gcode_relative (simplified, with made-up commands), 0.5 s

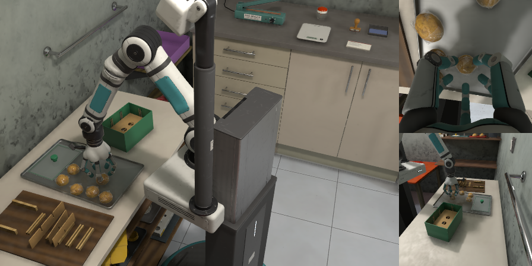R 474 133 63, 0 0 -100, -47 -88 0, 57, tips 0 -36 147, 35 -11 147, 21 29 147, -21 30 146, -35 -11 146. Base. Camera -548 920 1223, 45 -65 -62, -82 -57 0

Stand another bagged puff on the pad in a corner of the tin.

G91 G1 X-0.9 Y-0.2 Z-27.4 A0.0 B0.0 C0.0 S50.3
M100 (thumb) 0.0 -0.3 0.3
M100 (index) 0.0 -0.5 -0.1
M100 (middle) -0.1 0.5 -0.1
M100 (ring) -0.1 -0.6 -0.2
M100 (little) -0.5 0.4 -0.2
